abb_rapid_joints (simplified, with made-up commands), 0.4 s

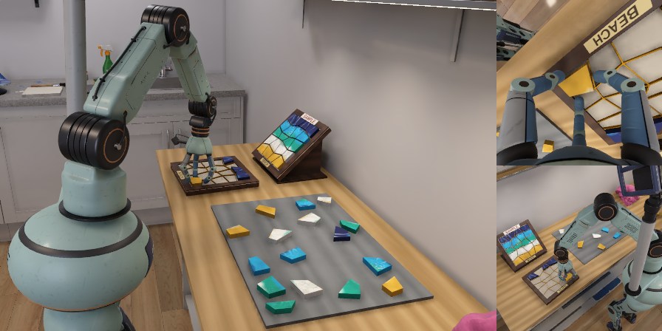R joints -51 42 101 -1 41 25, 286 387 43, -12 -5 -99, 89 44 -13, 51, tips 0 -34 146, 29 16 146, -29 17 147. Torso joints 312. Base. Camera 49 -1074 654, 26 90 -36, 96 -27 1
MoveAbsJ [-50.7,41.9,101.0,-0.9,40.5,25.3], v10, fine, tool0;
g_MoveTo 51.0;
Set_thumb [0.0,-33.6,146.3];
Set_index [28.7,16.3,146.3];
Set_middle [-29.4,16.9,146.8];
Set_torso [311.9];
Set_base [0.0,0.0,0.0];

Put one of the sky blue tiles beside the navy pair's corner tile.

MoveAbsJ [-49.3,36.6,105.0,-1.4,41.4,26.4], v100, fine, tool0;
g_MoveTo 47.8;
Set_thumb [0.0,-31.6,145.8];
Set_index [26.2,14.9,145.8];
Set_middle [-25.9,14.9,145.8];
Set_base [-0.2,-0.2,0.0];
